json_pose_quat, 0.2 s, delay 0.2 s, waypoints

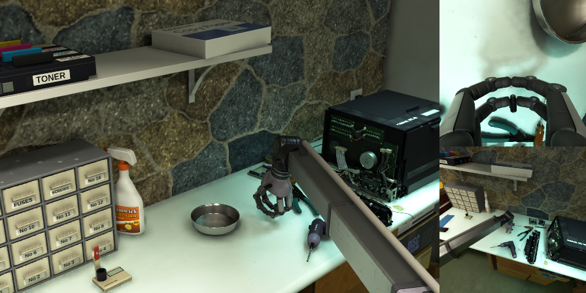R 337 -1069 31, 17 -18 -97, 76 -60 25, 0, tips 18 -8 130, 18 4 130, -18 12 131, -18 -12 130. Camera 428 436 860, 4 -93 -38, -100 -5 1
{"arm": {"position": [0.337, -1.069, 0.031], "rotation": [0.121, 0.895, 0.428, 0.039], "gripper": 0.000, "thumb": [0.018, -0.008, 0.130], "index": [0.018, 0.004, 0.130], "middle": [-0.018, 0.012, 0.131], "ring": [-0.018, -0.012, 0.130]}}

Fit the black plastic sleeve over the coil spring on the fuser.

{"arm": {"position": [0.399, -1.156, 0.086], "rotation": [0.332, 0.889, 0.287, 0.133], "thumb": [0.018, -0.007, 0.129], "index": [0.018, 0.002, 0.129], "middle": [-0.018, 0.009, 0.129], "ring": [-0.018, -0.009, 0.129]}}
